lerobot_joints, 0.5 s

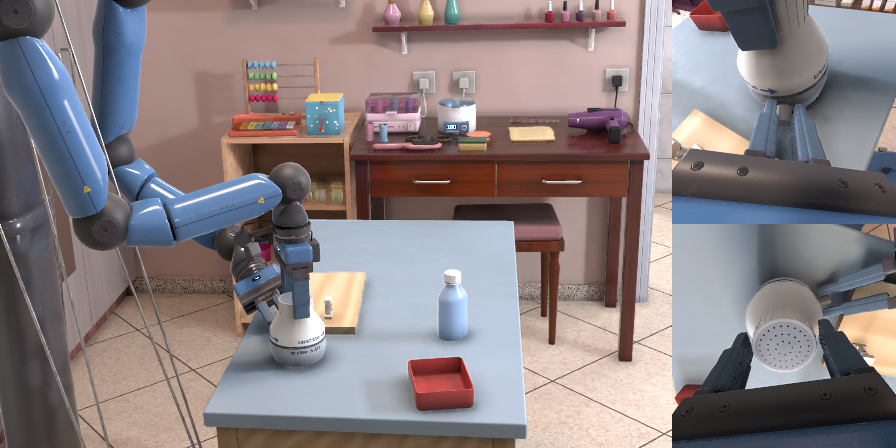R joints -30 8 92 0 -101 2, 433 -16 109, 0 0 -100, -47 88 0, 73. L joints -12 -21 86 73 -31 68, 391 41 34, 60 -62 -50, -80 -50 -35, 18. Torso joints 816. Base. Camera 876 -1604 830, -21 92 -33, 98 21 -4
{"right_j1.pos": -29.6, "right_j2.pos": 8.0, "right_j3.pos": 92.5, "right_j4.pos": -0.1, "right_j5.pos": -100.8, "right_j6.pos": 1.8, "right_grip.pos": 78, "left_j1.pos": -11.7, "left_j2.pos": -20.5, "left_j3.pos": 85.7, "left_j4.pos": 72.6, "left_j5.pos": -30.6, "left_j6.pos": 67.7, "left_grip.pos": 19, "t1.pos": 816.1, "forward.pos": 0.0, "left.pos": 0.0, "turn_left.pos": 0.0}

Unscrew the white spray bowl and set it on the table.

{"right_j1.pos": -29.4, "right_j2.pos": 8.1, "right_j3.pos": 92.3, "right_j4.pos": 0.2, "right_j5.pos": -100.7, "right_j6.pos": 64.8, "right_grip.pos": 78, "left_j1.pos": -11.7, "left_j2.pos": -20.5, "left_j3.pos": 85.7, "left_j4.pos": 72.5, "left_j5.pos": -30.6, "left_j6.pos": 67.9, "left_grip.pos": 0, "t1.pos": 816.1, "forward.pos": 0.0, "left.pos": -0.1, "turn_left.pos": 0.0}
